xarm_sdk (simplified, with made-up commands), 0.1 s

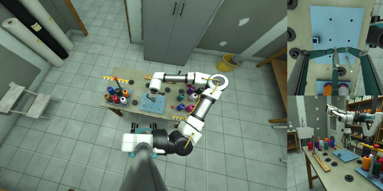R 392 -71 117, 1 0 -100, -80 60 -1, 6, tips 0 -8 199, 10 6 199, -8 5 199. Base. Camera 73 -5 1037, 36 2 -93, 3 -100 0
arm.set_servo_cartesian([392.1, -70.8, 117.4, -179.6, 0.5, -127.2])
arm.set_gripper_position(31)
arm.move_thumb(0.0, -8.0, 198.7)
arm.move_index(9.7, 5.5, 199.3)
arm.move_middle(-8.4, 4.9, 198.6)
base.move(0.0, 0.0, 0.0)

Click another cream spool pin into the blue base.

arm.set_servo_cartesian([342.2, -69.6, 107.4, -180.1, 0.1, -127.2])
arm.set_gripper_position(0)
arm.move_thumb(0.0, 3.5, 194.6)
arm.move_index(-5.7, -3.2, 192.8)
arm.move_middle(6.6, -1.1, 192.6)
base.move(-0.1, 0.0, 0.0)
